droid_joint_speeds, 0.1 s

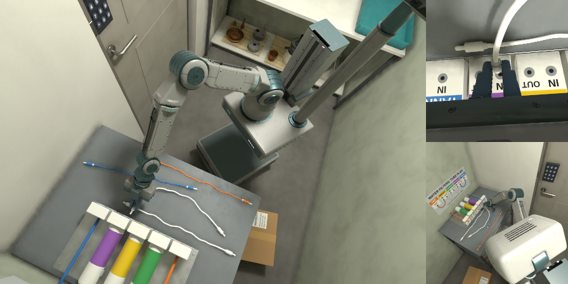R joints 19 55 33 93 -2 0 -39, 743 114 47, 58 37 -73, -55 84 -1, 13. Torso joints 523. Base. Camera 598 305 1004, -27 -26 -93, -85 52 10

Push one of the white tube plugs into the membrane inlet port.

[-0.06, 0.03, -0.02, -0.14, -0.02, 0.18, -0.02, 1.00, 0.000, 0.000, 0.000, 0.00]
